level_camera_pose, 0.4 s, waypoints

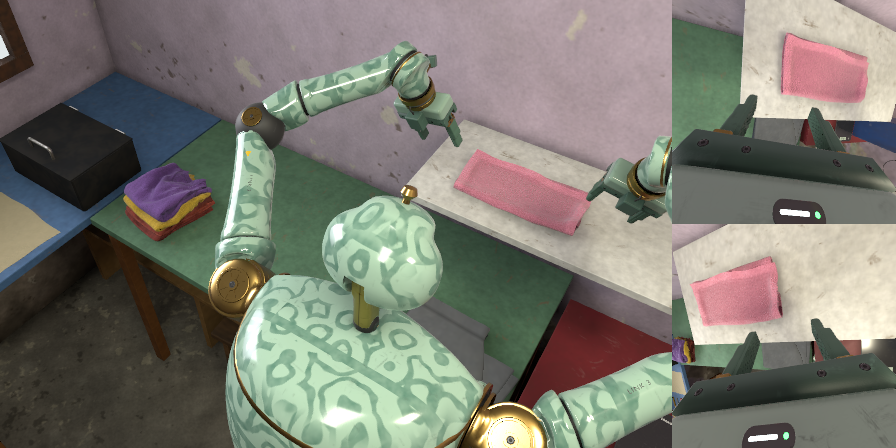R 512 792 808, -1 89 46, 86 25 -46, 73. L 215 789 1012, 44 88 16, 74 -26 -62, 72. Base. Camera 1296, 0 72 69, 100 0 0
R628698452499589546586525454073 L554697503544588516574474438072 B500500500

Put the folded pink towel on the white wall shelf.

R618696437498590544585525454091 L543696489543589514574474438092
